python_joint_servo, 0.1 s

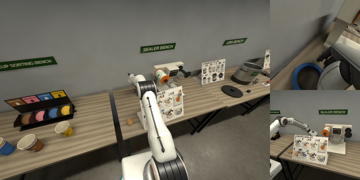R joints 0 62 61 -63 50 100, 883 -105 41, 26 7 -96, 27 -96 0, 97, tips 21 -14 176, 21 147 177, 9 62 106, -14 57 94, -31 55 85. Torso joints 556. Base. Camera 25 139 829, 72 -16 -67, -21 -98 0
arm.servo_j([0.003, 1.085, 1.056, -1.094, 0.876, 1.739])
arm.gripper.move(0.097)
arm.move_thumb(0.021, -0.014, 0.176)
arm.move_index(0.021, 0.147, 0.177)
arm.move_middle(0.009, 0.062, 0.106)
arm.move_ring(-0.014, 0.057, 0.094)
arm.move_little(-0.031, 0.055, 0.085)
torso.move(0.556)
base.move(0.000, 0.000, 0.000)

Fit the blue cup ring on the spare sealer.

arm.servo_j([0.001, 1.114, 1.033, -1.099, 0.871, 1.751])
arm.move_middle(0.009, 0.062, 0.105)
arm.move_ring(-0.014, 0.057, 0.093)
arm.move_little(-0.030, 0.056, 0.084)
